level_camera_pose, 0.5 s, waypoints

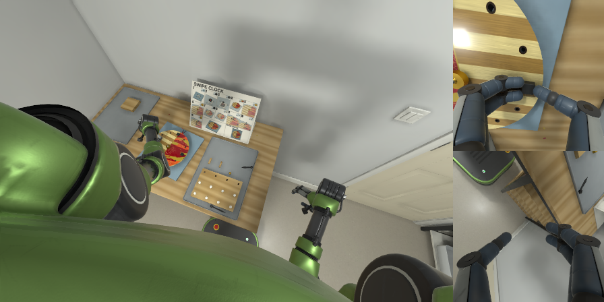R 358 850 181, -25 91 34, -52 -42 74, 56, tips 0 -37 145, 12 36 147, -12 36 147. L -447 927 554, 1 100 -1, -89 1 45, 13, tips 0 15 129, 12 -15 130, -12 -15 130. Base. Camera 1828, 0 89 46, 100 0 0
R589713295475591534448458574056t500500500i500500500m500500500 L388732388501600499411501545013t500500500i500500500m500500500 B500500500

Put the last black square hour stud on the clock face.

R590713295475590535448456574056 L388732388501600499411501545020t500504500i500496501m500496500 B500500501
